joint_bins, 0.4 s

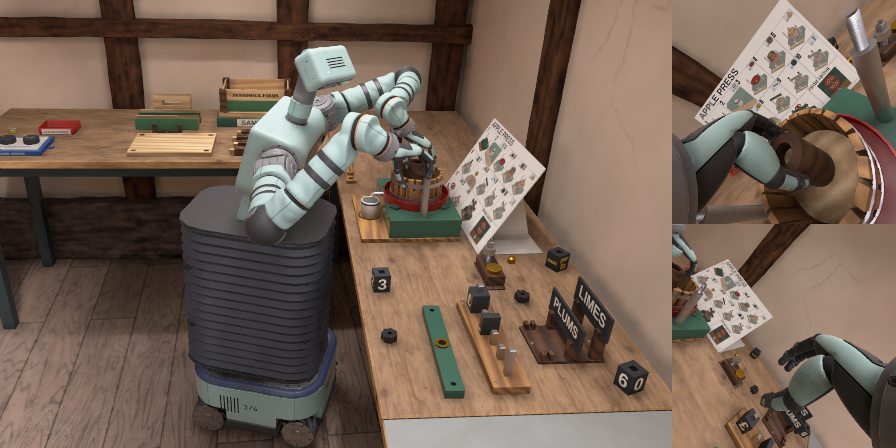R joints 31 90 34 105 136 -93 24, 480 -362 1110, 28 19 -94, 77 54 34, 44, tips 12 11 105, 18 67 105, 4 67 105. L joints 118 57 -73 130 122 -128 157, 462 88 959, 0 1 -100, -96 -28 -1, 46, tips 13 -5 105, 17 -64 105, 3 -63 105. Torso joints 124. Base. Camera 561 -1702 1689, -17 87 -47, 98 21 3

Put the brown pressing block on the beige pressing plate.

128 128 127 128 128 128 128 139 128 128 128 128 128 128 128 128 128 125 127 126 129 124 129 129 98 128 128 128 128 128 128 128 128 128 128 128 128 128
